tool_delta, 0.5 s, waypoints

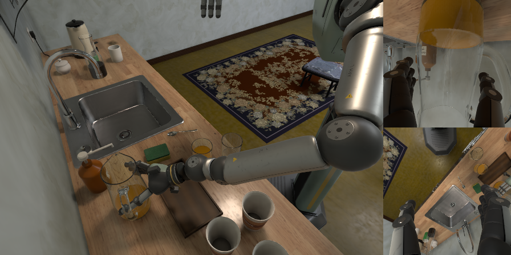R 66 221 816, 0 100 0, -24 0 -97, 126, tips 0 -75 145, 23 74 147, 0 74 147, -23 74 147. L -223 602 374, -93 37 -1, 1 0 -100, 126, tips 0 76 145, 23 -74 147, 0 -74 147, -23 -74 147. Camera 716, -3 69 72, 100 5 0

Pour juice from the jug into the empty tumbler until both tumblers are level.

R500500500500500500500 L500500504t500496500i500503500m500503500r500504500
